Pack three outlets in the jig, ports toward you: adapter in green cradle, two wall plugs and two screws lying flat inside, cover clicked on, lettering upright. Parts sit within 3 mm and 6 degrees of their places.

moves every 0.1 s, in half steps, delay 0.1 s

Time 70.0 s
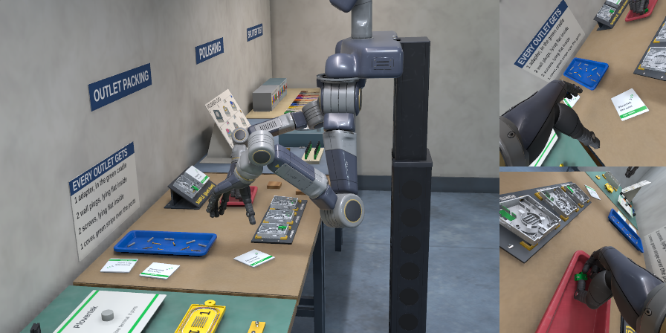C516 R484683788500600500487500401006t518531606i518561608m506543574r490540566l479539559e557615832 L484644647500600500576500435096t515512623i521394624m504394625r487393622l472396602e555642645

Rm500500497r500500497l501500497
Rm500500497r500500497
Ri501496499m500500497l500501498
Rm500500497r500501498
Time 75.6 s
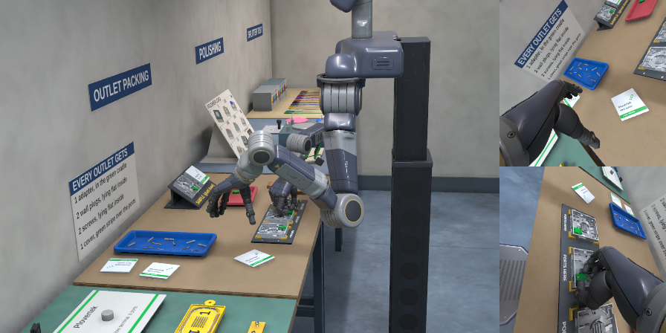C516 R523681746508599507434511425007t518531607i518561609m506544566r490542559l479541554e578625828 L484644647500600500576500435096t515512623i521394624m504394625r487393622l472396602e555642645

Ri500505500m500499503r500500502l500499502
Rt500499500i500503499m500499505r500499505l500499504
Rm500500506l500499504
R502496500m500500505r500499503l501499503
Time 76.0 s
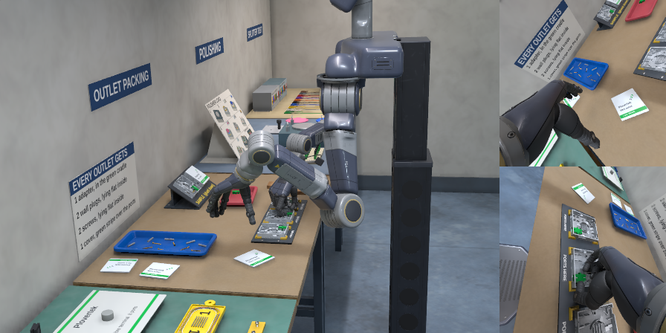C516 R523681746508599507434511425012t518527607i518566608m506543569r490541561l478540556e578625828 L484644647500600500576500435096t515512623i521394624m504394625r487393622l472396602e555642645

R502476500r500500502l501499502e504500499
R502456500m500500502r500500502
R502452502l500500501
R502460502
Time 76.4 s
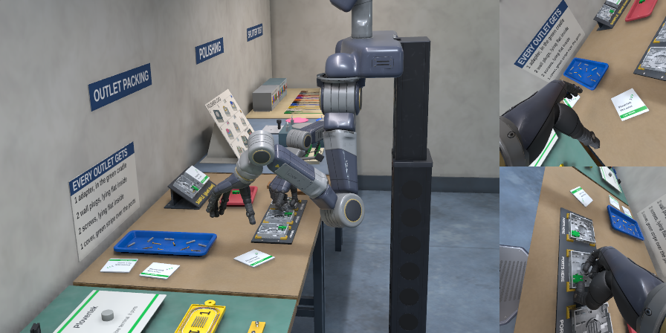C516 R523674746507599507434510425012t518528607i518566608m506543574r490540566l479539559e578624828 L484644647500600500576500435096t515512623i521394624m504394625r487393622l472396602e555642645

R500476500
R500492500
hold
hold
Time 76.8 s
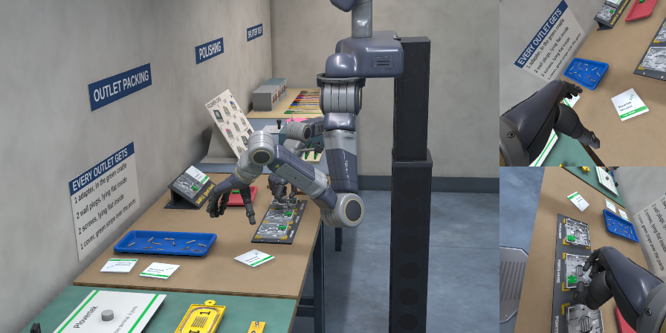C516 R523670746508599507434510425012t518528607i518566608m506544574r490541566l479539560e577624828 L484644647500600500576500435096t515512623i521394624m504394625r487393622l472396602e555642645

R486500521500524500500t499492500i499508500
R469498543502550498500t497484505i497516506
R456496559503572495500t497482513i497522517e541534461
R446496569503586495500t498478516i498523516e534546445
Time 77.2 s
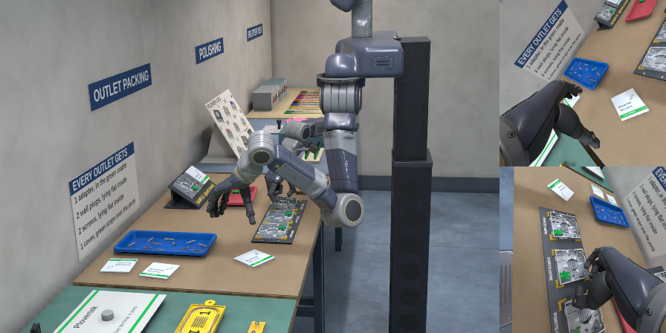C516 R518670752511599506418512444030t516516610i516578613m506544574r490541566l479539560e581626826 L484644647500600500576500435096t515512623i521394624m504394625r487393622l472396602e555642645

R441496574503590495500t501483511i500514508e520550433
R441496576503590495500t502491504e503552422
R443496576501590496500t500497501
R445496574499588496500
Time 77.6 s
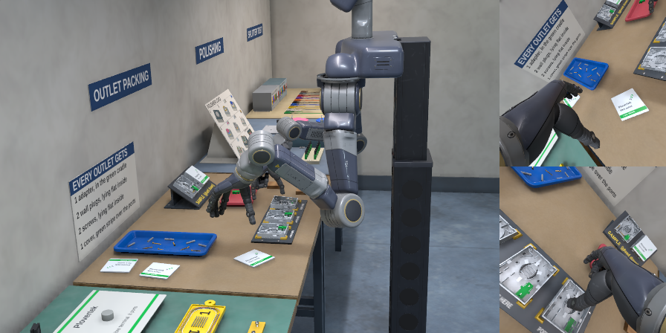C516 R504669770516599496403517517058t516498624i515597625m506544574r490541566l479539560e585639807 L484644647500600500576500435096t515512623i521394624m504394625r487393622l472396602e555642645

R454498566499580494500e461538412
R464500556499570494500e446512476
R464500554499566496500e434490529
R454496566499574496500e422480539
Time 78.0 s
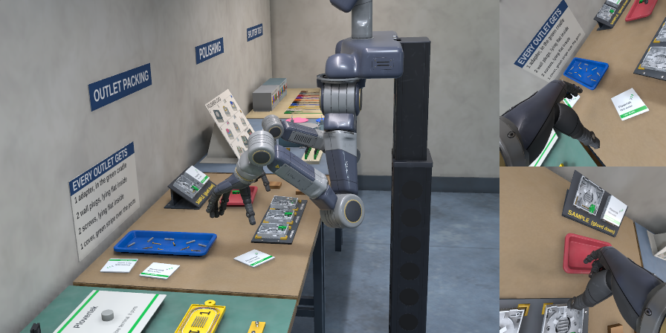C516 R496669781516598486423521561058t515497625i515597625m506544574r490541566l479539560e578643797 L484644647500600500576500435096t515512623i521394624m504394625r487393622l472396602e555642645

R449496573497586496500e414476531
R447494571496590499500e417474524
R450494569496586499500e424472519
R460496557496568501500e439474512
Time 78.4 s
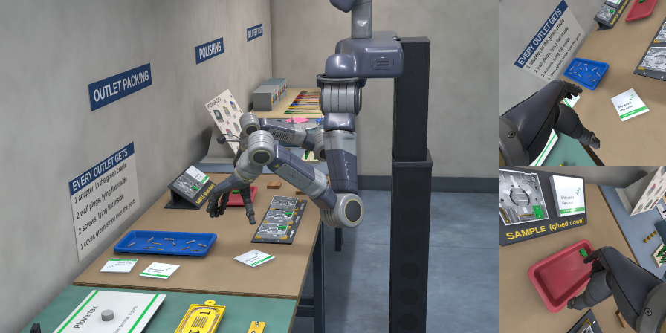C516 R484668796506597476475524594058t515497625i515597625m506544574r490541566l479539560e561638804 L483644647500600500576500435096t515512623i521394624m504394625r487393622l472396602e555642645

R473496540498550500500
R488498521498526500500
R497498507500508500500
hold
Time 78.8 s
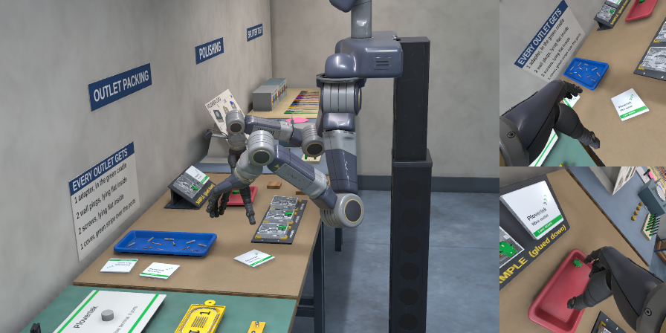C516 R478668804499596474505526596058t515497625i515597625m506544574r490541566l479539560e551634806 L484644647500600500576500435096t515512623i521394624m504394625r487393622l472396602e555642645

hold
R504524501500498502500
R507544503
R506538501500498500500
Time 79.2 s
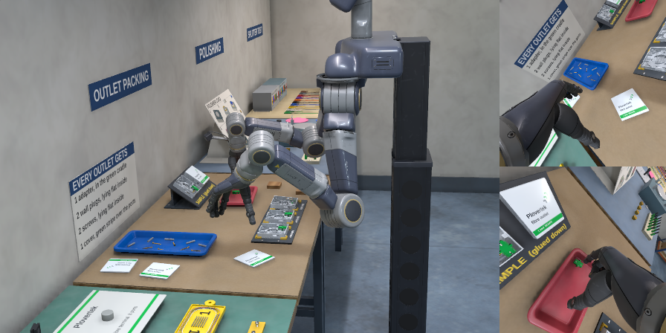C516 R478671804498597474505526596058t515497625i515597625m506544574r490541566l479539560e552635806 L484644647500600500576500435096t515512623i521394624m504394625r487393622l472396602e555642645

R504522497
R503510493
R502504487
R501502482
